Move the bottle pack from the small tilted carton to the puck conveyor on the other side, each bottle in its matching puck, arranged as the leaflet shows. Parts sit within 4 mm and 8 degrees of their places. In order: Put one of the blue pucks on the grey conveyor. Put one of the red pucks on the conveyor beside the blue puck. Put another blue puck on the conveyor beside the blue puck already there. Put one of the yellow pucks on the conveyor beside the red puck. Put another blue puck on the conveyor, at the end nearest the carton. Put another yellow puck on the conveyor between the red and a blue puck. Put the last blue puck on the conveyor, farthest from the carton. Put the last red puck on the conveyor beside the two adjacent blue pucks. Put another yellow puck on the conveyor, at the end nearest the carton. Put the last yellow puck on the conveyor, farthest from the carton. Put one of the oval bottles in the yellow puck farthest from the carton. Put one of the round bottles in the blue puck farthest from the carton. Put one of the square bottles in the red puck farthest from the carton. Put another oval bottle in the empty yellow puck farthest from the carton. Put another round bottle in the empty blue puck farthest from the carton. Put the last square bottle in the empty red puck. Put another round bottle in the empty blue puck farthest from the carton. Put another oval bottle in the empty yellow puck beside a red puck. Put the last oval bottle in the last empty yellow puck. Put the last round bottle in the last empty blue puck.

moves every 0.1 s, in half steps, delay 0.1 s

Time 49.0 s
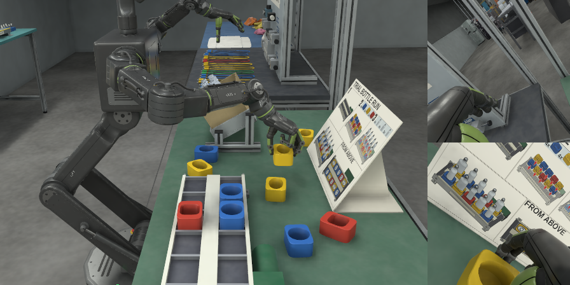C523 R550639556499600499600500492054t515512625i524580625m507580626r490540558l479540553e468584512 L517579736529595510409530471096t515512623i521394624m504394625r487393622l472396602e431578769

R445454415500498500500r499501499l500501498
R444458412
R444460412
R444462412r500502499
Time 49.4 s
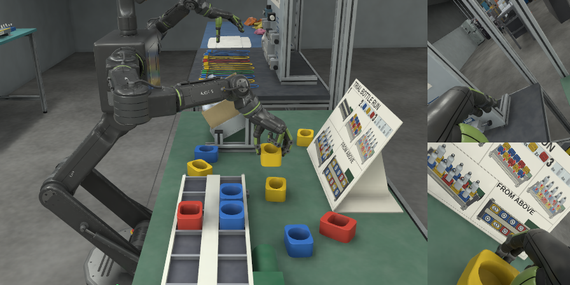C523 R538630538500600500600500493054t515512625i524580625m507580626r490541557l478541551e449581504 L517579736529595510409531471096t515512623i521394624m504394625r487393622l472396602e431578769

R443462414500498500500
R443464414
R444468412
R444470412
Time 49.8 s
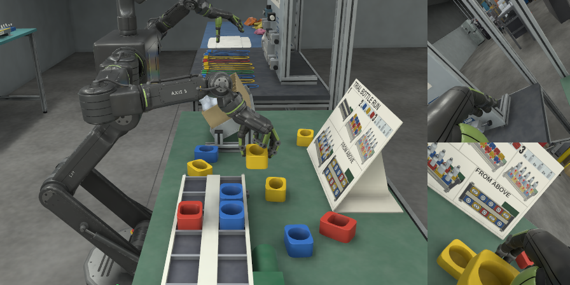C523 R525622519500600500600500494054t515512625i524580625m507580626r490543556l478541551e430579501 L517579736529595510409531471096t515512623i521394624m504394625r487393622l472396602e431578769

R446472411499500502500e439502503
R444474410e445506505
R443476411499498502500e451506507
R443480408e458504508
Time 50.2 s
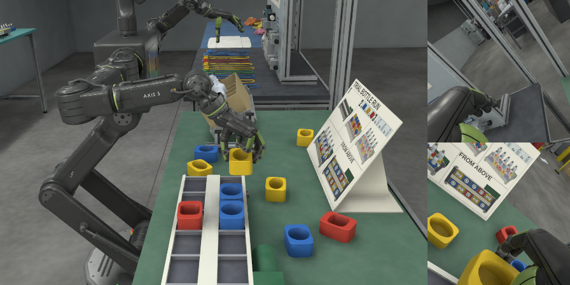C523 R512617499500600500600500495054t515512625i524580625m507580626r490543556l478541551e416579502 L517579736529595510409531471096t515512623i521394624m504394625r487393622l472396602e432579769

R444486410e465504508
R444490410e474506507
R443494411
R443500411
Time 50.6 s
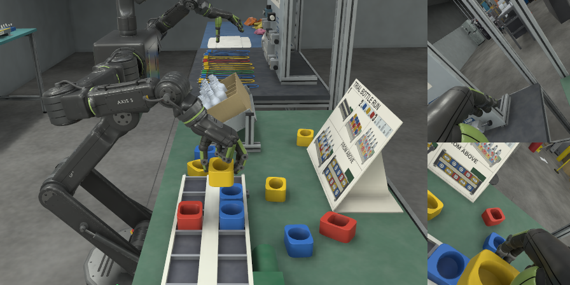C523 R499614479500600500600500495054t515512625i524580625m507580626r490543556l478541551e408580504 L517579736529595510409531471096t515512623i521394624m504394625r487393622l472396602e432578769

R443506408500498500500
R446518411
R449534416
R458552431499500502500
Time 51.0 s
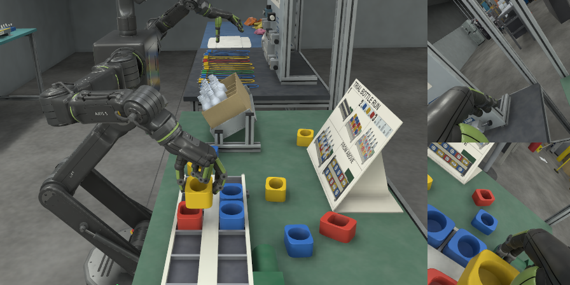C523 R487617460500600500600500496054t515512625i524580625m507580626r490543556l478541551e406581504 L517579735529595510409531471096t515512623i521394624m504394625r487393622l472396602e432579769

R469568450
R481568472
R492554488
R498532499
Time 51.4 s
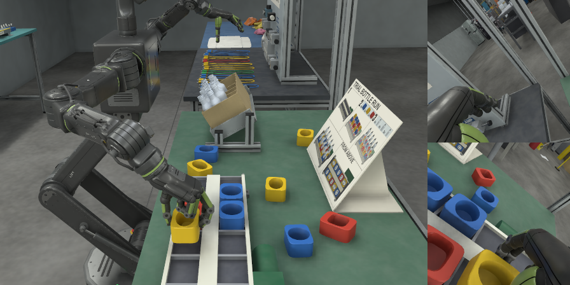C523 R480632450500600500600500496054t515512625i524580625m507580626r490543556l478541551e408582504 L517579735529595510409531471096t515512623i521394624m504394625r487393622l472396602e432579769

hold
hold
R502496501
hold
hold
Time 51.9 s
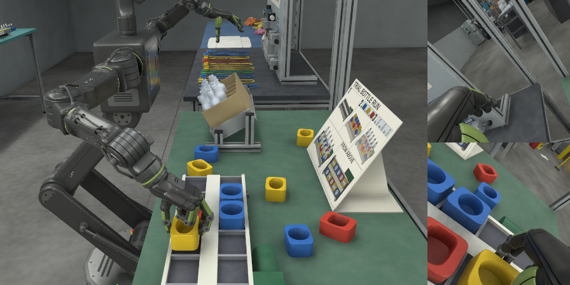C523 R480634450500600500600500496054t515512625i524580625m507580626r490543556l478541551e408582504 L517579735529595510409531471096t515512623i521394624m504394625r487393622l472396602e432578769

hold
hold
R505498507
hold
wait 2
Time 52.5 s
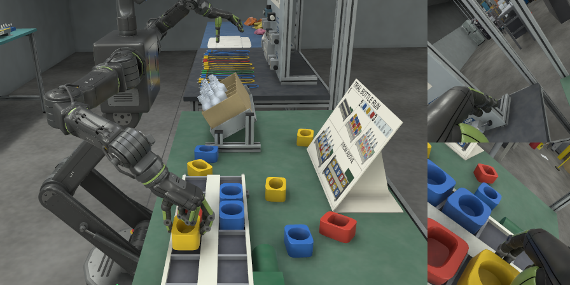C523 R481635451500600500600500497054t515512625i524580625m507580626r490543556l478541551e408582504 L517579735529595510409531471096t515512623i521394624m504394625r487393622l472396602e432578769

R502504504498498499500
R501510506e496510502
R502514504
R500514503
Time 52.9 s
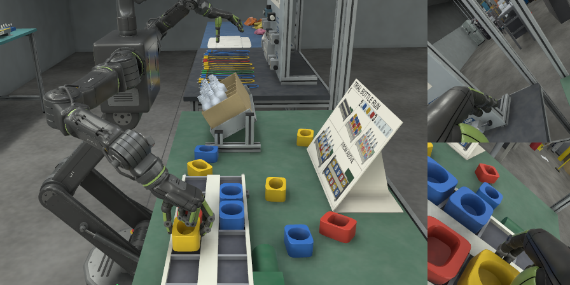C523 R481636451500600499600500497054t515512625i524580625m507580626r490543556l478541551e407583504 L517579735529595510409531471096t515512623i521394624m504394625r487393622l472396602e431578769

R502512501
R502508501
R503504502
hold
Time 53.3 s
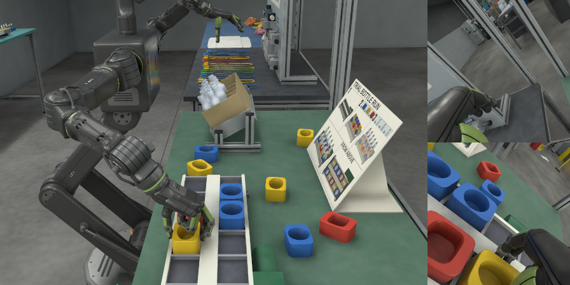C523 R481639451500600499600500497054t515512625i524580625m507580626r490543556l478541551e407584504 L517579735529595510409531471096t515512623i521394624m504394625r487393622l472396602e431578769

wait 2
Rt500512499i500494500m500494499
Rt501500500i500499500m500499500
Rt500498500i500502500m500502500
Rt500496500i500504500m500504500
Rt500491500i500511500m500511500r500499502l500499501
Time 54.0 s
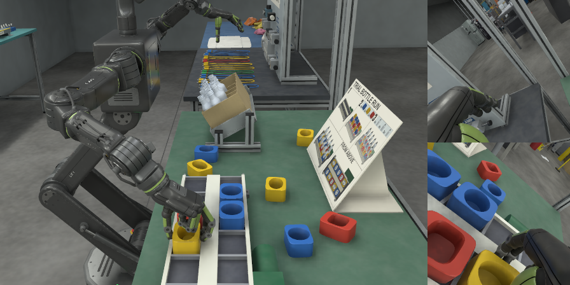C523 R481639451500600499600500497058t515509625i524582626m507582626r490543556l478541551e407584504 L517579735529595510409531471096t515512623i521394624m504394625r487393622l472396602e431578769

Rt500483500i500517500m500518500r500497503l501497503
Rt500487500m500514500r500499505l501498505
Rt500494499r500499503
Rr500500502
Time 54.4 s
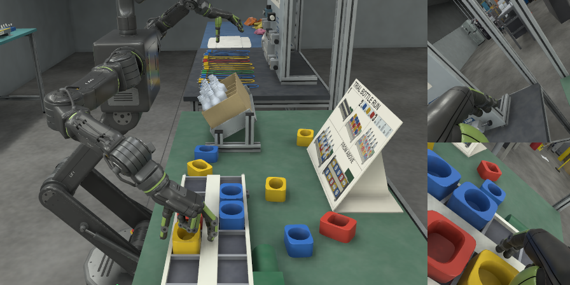C523 R481640451500600499600500497091t514493625i524599626m507599626r490541560l479539555e407584504 L517579735529595510409531471096t515512623i521394624m504394625r487393622l472396602e431578769

Rr500500502l500500502
R500490500r500500502
R500474500r500500502l500500502
R501452508498494499500r500500502
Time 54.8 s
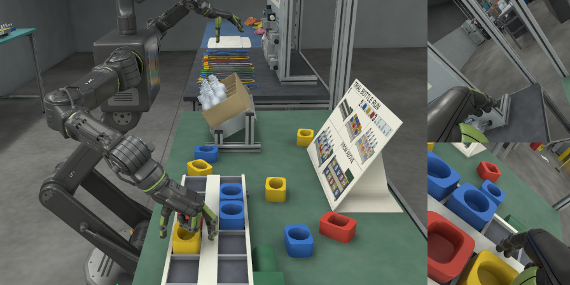C523 R480638451500600499600500497091t515494624i524599626m507600626r490541563l478539557e407583504 L517579735529595510409531471096t515512623i521394624m504394625r487393622l472396602e431578769

R503432522500484497500r500500502l501500502
R504430544500474497500r500500502
R505444565498468496500
R505460578499464494500r500499501
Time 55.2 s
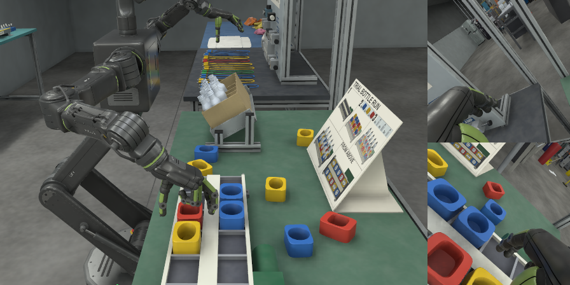C523 R481625458503600498599497512091t515494624i524599626m507600626r490541565l479539559e405583505 L517579735529595510409531471096t515512623i521394624m504394625r487393622l472396602e431578769

R503472579501462496500
R505480578501462496500
R506486576502462494500
R506490573502460494500
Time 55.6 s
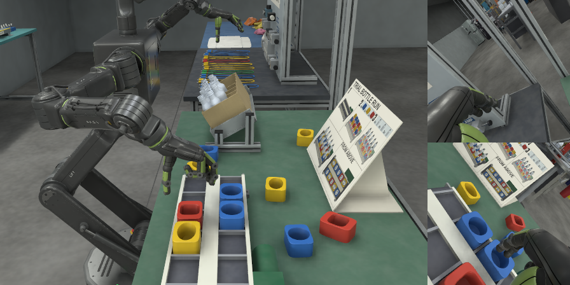C523 R482619474507600499592494539091t515494624i524599626m507600626r490540566l479539559e400583506 L517579736529595510409531471096t515512623i521394624m504394625r487393622l472396602e431578769

R505492571499460494500
R505492568499462494500e499514502
R505492565501462496500
R504494562501462496500
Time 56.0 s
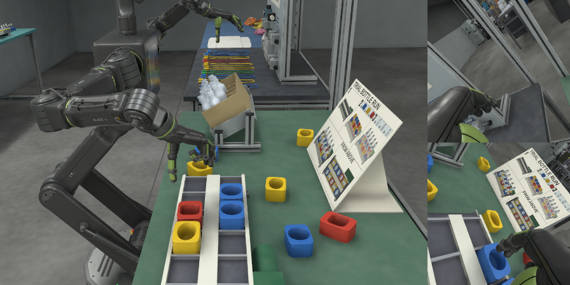C523 R483618489512599501576490564091t515494624i524599626m507600626r490540566l479539559e399585507 L517579736529595510409531471096t515512623i521394624m504394625r487393622l472396602e431578769

R506496563501462496500
R506496563501462496500
R506496561502462494500
R504498559501462493500
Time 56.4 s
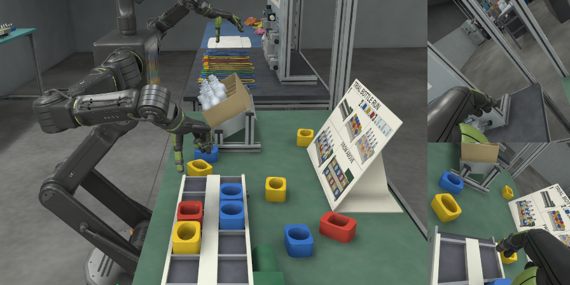C523 R484617503515599505555488583091t515494624i524599626m507600626r490540566l479539559e400586506 L517579736529595510409531471096t515512623i521394624m504394625r487393622l472396602e431578769

R504500559499462494500
R504500559501462496500
R505500558501462496500
R505502558499464494500
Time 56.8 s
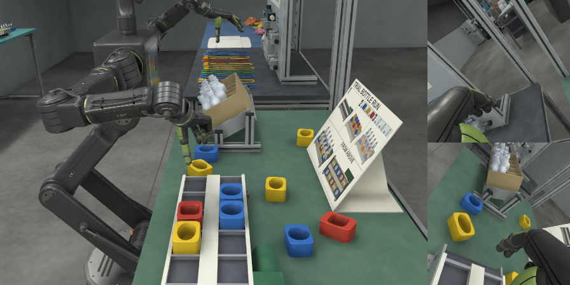C523 R485617516517598510528486595091t515494624i524599626m507600626r490540566l479539559e403585505 L517579736529595510409531471096t515512623i521394624m504394625r487393622l472396602e431578769

R504504559499462494500
R504504557501462496500
R504504557501462496500
R505504558499462494500
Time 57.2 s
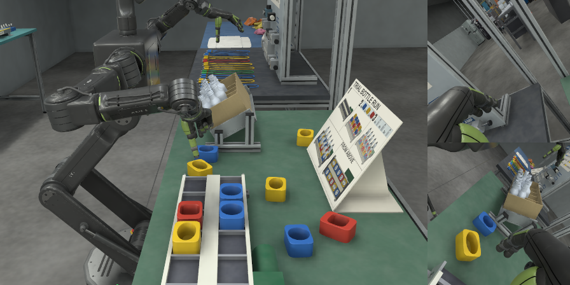C523 R486618529518597514500486599091t515494624i524599626m507600626r490540566l479539559e408584504 L517579736529595510409531471096t515512623i521394624m504394625r487393622l472396602e431578769

R505506558499462494500
R504506557499462494500
R502506558499462494500
R504508559501462496500
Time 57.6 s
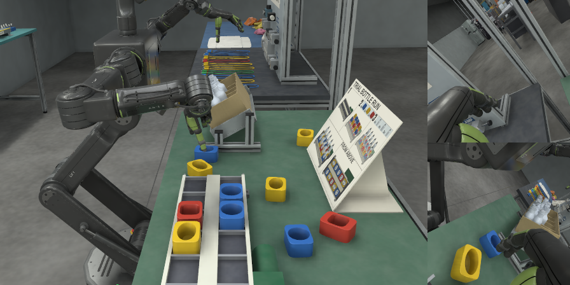C523 R486619542517597518470487595091t515494624i524599626m507600626r490540566l479539559e416582502 L517579736529595510409531471096t515512623i521394624m504394625r487393622l472396602e431578769

R505510558501464496500
R506510561499464494500
R506510561499462494500
R506512561499462494500
